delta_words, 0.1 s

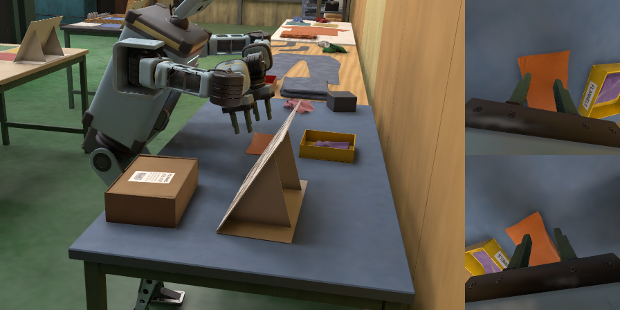R 59 581 1867, 25 96 -10, -88 26 40, 40. L 142 582 2048, 24 97 -9, 87 -25 -41, 40. Base. Camera 662, 1 34 94, 100 -3 0

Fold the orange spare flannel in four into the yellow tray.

R left 1 away 5 tipaway 1 cw 5 tipleft 3 L right 13 up 1 near 7 tipaway 1 cw 5 tipleft 2
